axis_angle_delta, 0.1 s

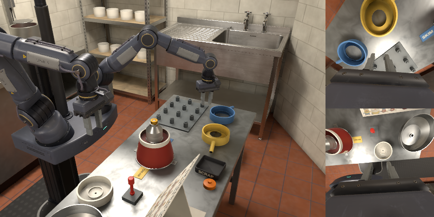R 402 -229 316, 0 0 -100, 1 -100 0, 40. L 591 402 159, 0 0 -100, -72 -70 0, 28. Base. Camera 977 -809 839, -41 77 -50, 88 47 -1

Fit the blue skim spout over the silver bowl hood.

right position: 0.0 0.0 0.0
left position: 1.6 4.8 -3.5; rotation: 0.00 0.01 1.00 14.5
base: 0.0 0.0 0.0
